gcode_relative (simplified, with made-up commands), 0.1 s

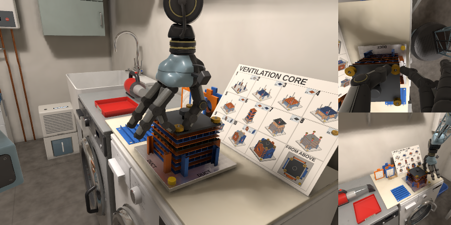R 509 -204 173, 1 -1 -100, -91 42 -2, 20, tips 0 -20 175, 30 117 163, 0 23 177, -30 118 163. Base. Camera 92 -519 402, 71 60 -36, 65 -76 3

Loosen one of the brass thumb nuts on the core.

G91 G1 X0.0 Y0.0 Z0.0 A0.0 B0.2 C4.6 S3.6
M100 (index) 0.0 -1.9 1.4
M100 (ring) 0.0 -1.7 1.3
